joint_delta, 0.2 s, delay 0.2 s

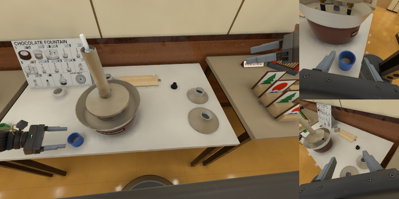R joints 120 87 -95 114 -56 25 -94, 491 -409 390, 54 61 -58, 75 -66 0, 73. L joints 56 83 -95 105 -18 38 -141, 384 363 83, 19 -86 -48, -98 -21 0, 73. Torso joints 672. Base. Camera 125 -7 641, 62 -6 -78, -9 -100 0

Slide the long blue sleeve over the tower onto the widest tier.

L472457492478529477498500 B500500500
